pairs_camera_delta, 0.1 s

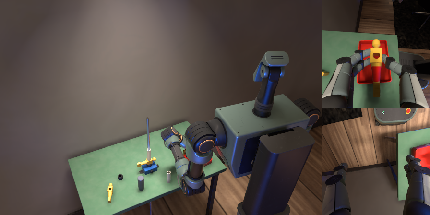R 465 187 1806, 0 78 62, -95 20 -25, 126, tips 0 -75 146, 12 74 147, -12 74 147. L 186 232 1767, 61 39 69, 44 55 -71, 18, tips 0 17 145, 12 -18 147, -12 -17 146. Base. Camera 1422, 0 -78 -62

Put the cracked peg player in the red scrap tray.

R: position x=+0 y=+0 z=+0 | L: position x=+16 y=+26 z=+37 rotation rx=+0.2 ry=+0.4 rz=+0.8 grip=-15 thumb thumb_x=+0 thumb_y=-37 thumb_z=-23 index index_x=+0 index_y=+32 index_z=-17 middle middle_x=+0 middle_y=+30 middle_z=-15 | base forward=+0 left=+0 turn_left=+0.0
